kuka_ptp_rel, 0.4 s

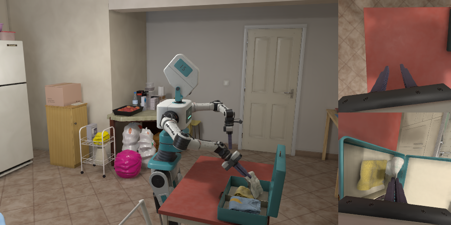R joints 75 62 -98 114 23 -57 -7, 584 -304 129, 76 -7 -65, 65 -6 76, 3. L joints 89 38 -89 110 85 -89 74, 442 139 171, 8 0 -100, 5 -100 0, 40. Torso joints 387. Base. Camera 553 -2091 895, -25 95 -21, 97 26 0

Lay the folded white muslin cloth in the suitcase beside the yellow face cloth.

R: PTP_REL {A1 -0.20, A2 0.63, A3 -0.58, A4 1.42, A5 4.65, A6 -1.14, A7 -1.93}
R: GRIP(5.0)
